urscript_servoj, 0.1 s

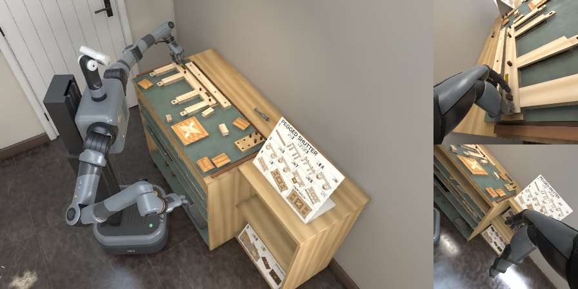R joints -21 56 46 125 97 -94 -34, 372 -449 1005, 1 -1 -100, 70 72 0, 96, tips 17 -13 122, 29 106 123, 6 107 125, -18 107 121. L joints 6 77 14 37 105 -91 -90, 340 744 883, 3 -1 -100, -79 61 -3, 12, tips 17 -26 123, 25 -64 125, 6 -44 72, -13 -41 64. Torso joints 627. Base. Camera 534 -1190 2294, 2 65 -76, 100 -4 0
servoj([-0.3669, 0.9720, 0.8104, 2.1783, 1.6922, -1.6482, -0.5897]) # right
rq_move(0) # right
set_thumb([0.017, -0.013, 0.122]) # right
set_index([0.029, 0.106, 0.123]) # right
set_middle([0.006, 0.107, 0.125]) # right
set_ring([-0.018, 0.107, 0.121]) # right
servoj([0.1050, 1.3471, 0.2460, 0.6397, 1.8344, -1.5881, -1.5678]) # left
rq_move(223) # left
set_thumb([0.017, -0.026, 0.123]) # left
set_index([0.025, -0.064, 0.125]) # left
set_middle([0.006, -0.044, 0.072]) # left
set_ring([-0.013, -0.041, 0.064]) # left
set_torso([0.627])
set_base([0.000, 0.000, 0.0000])

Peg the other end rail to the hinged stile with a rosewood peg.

set_index([0.029, 0.106, 0.124]) # right
servoj([0.1058, 1.3484, 0.2461, 0.6395, 1.8343, -1.5895, -1.5667]) # left
rq_move(226) # left
set_thumb([0.017, -0.027, 0.123]) # left
set_middle([0.006, -0.044, 0.075]) # left
set_ring([-0.013, -0.041, 0.066]) # left
set_base([0.000, 0.000, 0.0005])
